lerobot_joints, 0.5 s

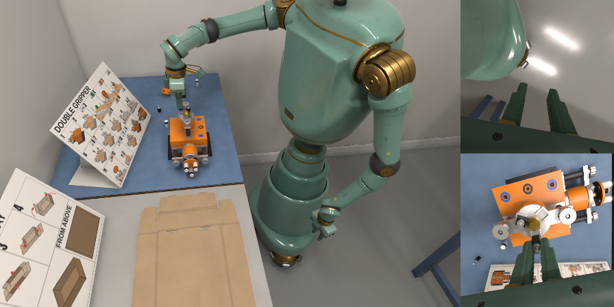R joints 75 30 -66 88 116 -126 113, 521 -169 1008, 1 0 -100, 28 96 1, 11. L joints -13 19 -35 51 18 -30 36, 74 282 483, 0 0 -100, 2 100 0, 30. Torso joints 376. Base. Camera 729 688 1638, -31 -63 -71, -91 41 3
{"right_j1.pos": 74.6, "right_j2.pos": 30.2, "right_j3.pos": -66.1, "right_j4.pos": 87.7, "right_j5.pos": 115.8, "right_j6.pos": -126.5, "right_j7.pos": 113.1, "right_grip.pos": 10, "left_j1.pos": -12.6, "left_j2.pos": 18.9, "left_j3.pos": -34.7, "left_j4.pos": 51.1, "left_j5.pos": 18.0, "left_j6.pos": -30.3, "left_j7.pos": 36.2, "left_grip.pos": 27, "t1.pos": 375.8, "forward.pos": 0.0, "left.pos": 0.0, "turn_left.pos": 0.0}

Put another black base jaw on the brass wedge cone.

{"right_j1.pos": 73.0, "right_j2.pos": 30.4, "right_j3.pos": -66.0, "right_j4.pos": 87.8, "right_j5.pos": 113.7, "right_j6.pos": -125.1, "right_j7.pos": 112.4, "right_grip.pos": 0, "left_j1.pos": -12.6, "left_j2.pos": 18.9, "left_j3.pos": -34.7, "left_j4.pos": 51.1, "left_j5.pos": 18.0, "left_j6.pos": -30.3, "left_j7.pos": 36.3, "left_grip.pos": 27, "t1.pos": 375.8, "forward.pos": -0.1, "left.pos": 0.2, "turn_left.pos": 0.0}
